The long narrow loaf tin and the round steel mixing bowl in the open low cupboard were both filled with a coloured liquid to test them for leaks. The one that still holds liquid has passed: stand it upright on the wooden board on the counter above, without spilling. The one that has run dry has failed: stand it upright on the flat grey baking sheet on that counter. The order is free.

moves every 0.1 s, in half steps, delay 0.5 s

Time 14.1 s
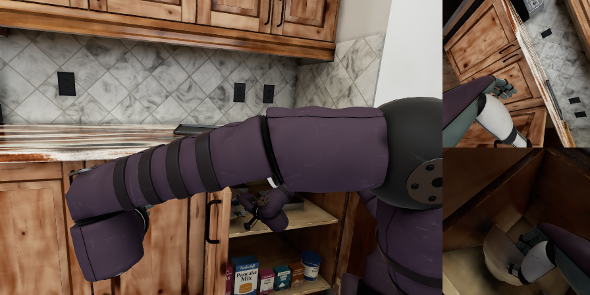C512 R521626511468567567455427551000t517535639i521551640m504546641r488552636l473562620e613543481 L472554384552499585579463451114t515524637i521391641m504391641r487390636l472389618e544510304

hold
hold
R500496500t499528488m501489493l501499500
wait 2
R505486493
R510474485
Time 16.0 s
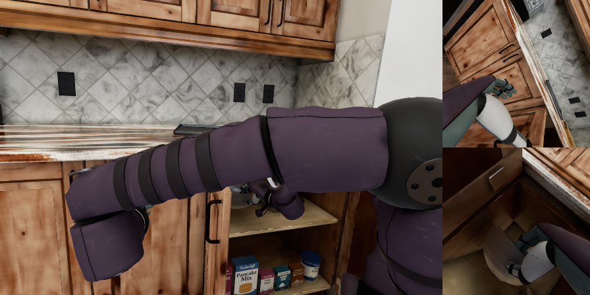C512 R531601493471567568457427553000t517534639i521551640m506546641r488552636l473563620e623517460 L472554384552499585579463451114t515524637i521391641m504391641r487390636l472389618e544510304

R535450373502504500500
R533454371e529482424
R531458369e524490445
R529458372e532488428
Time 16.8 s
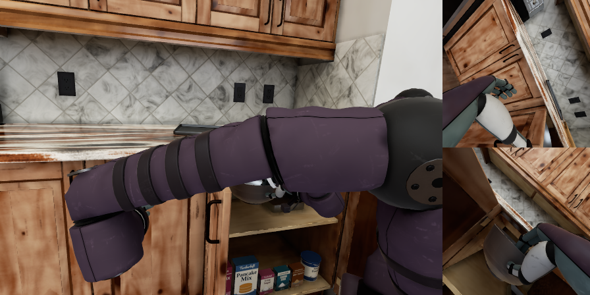C512 R545580453474566570460426555000t516534639i521551640m506546641r487552636l473562620e634501424 L472554384552499585579463451114t515524637i521391641m504391641r487390636l472389618e544510304

R521416455500488500500e610530475
R521394473502484502500t497528489i498485493r501494497l501499500e629546481
R520376496502482502500e634556490
R518366518502482502500e617558502
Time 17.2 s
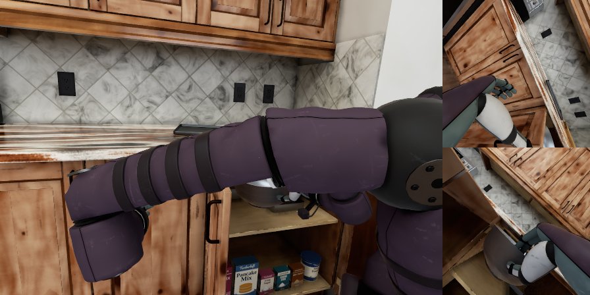C512 R549573435474566570460426554000t516534639i521551640m506546641r487552636l473562620e640501414 L472554384552499585579463451114t515524637i521391641m504391641r487390636l472389618e544510304

R511368541502486502500e588550510
R505372560502490502500e558536513
R497382575
R492390586
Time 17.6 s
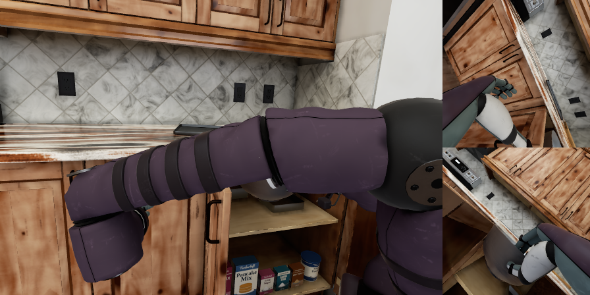C512 R552560425469567568455427552000t516534639i521551640m506546641r487551636l473563621e658505408 L472554384552499585579463451114t515524637i521391641m504391641r487390636l472389618e543510304

R485400594504504502500
R480410603504508502500 L502498500
R473420610502512502500
R467430615502514504500
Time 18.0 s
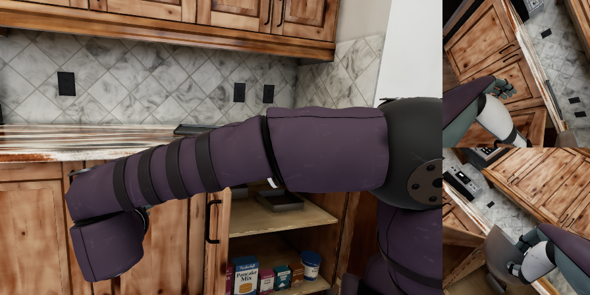C512 R553535432463567564451427548000t516534639i521551640m506546641r487551636l474562621e676515410 L472554384552499585579463451114t515524637i521391641m504391641r487390636l472389618e543510304

R462440617502514504500
R458450620504512502500
R454460620504512502500
R450468623504510502500m499489493l499498500
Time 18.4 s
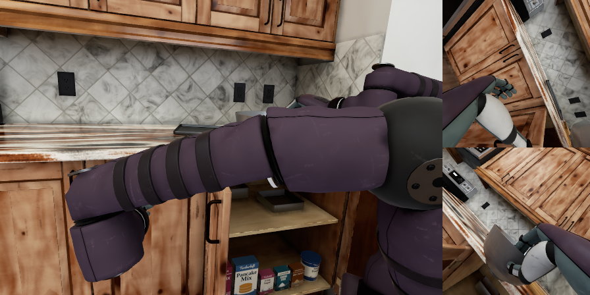C512 R550519448465567565451427549000t516534639i521551640m506546641r487551636l474562621e672512413 L472554384552499585579463451114t515524637i521391641m504391641r487390636l472389618e544509304

R448476623502508504500
R444482623
R442488622
R440496620504500502500
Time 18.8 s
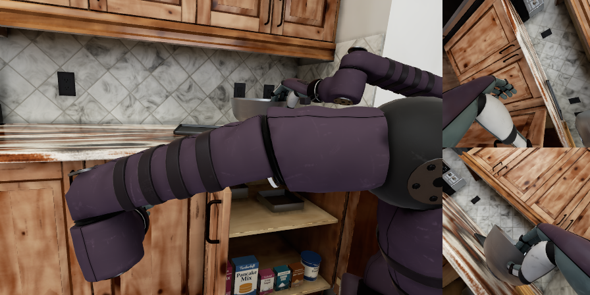C512 R543509469470567567455428552000t516534639i521551640m506546641r487551636l474562621e661507418 L472554384552499585579463451114t515524637i521391641m504391641r487390636l472389618e544509304

R440502620
R438508618504496502500
R435512616504494502500
R435516616502492504500t498528488r501495498l501498499
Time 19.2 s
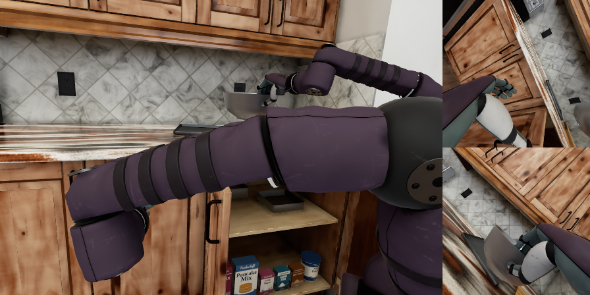C512 R534505490473567569458427555000t515534639i521551640m503546641r487551636l473562621e648504425 L472554384552499585579463451114t515524637i521391641m504391641r487390636l472389618e544509304

R435524614502490504500
R437530610502488504500
R440538602504488502500
R448540589504490502500
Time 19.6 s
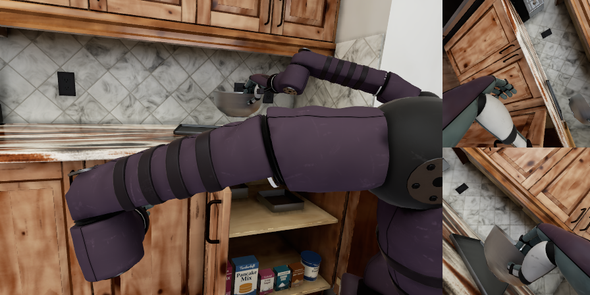C512 R523506511472567569457427554000t515534639i521551640m503546641r487551636l473562621e634504434 L472554384552499585579463451114t515524637i521391641m504391641r487390636l472389618e544509304

R458544571502492504500
R468544552502492504500l499499500
R478542533
R488536520
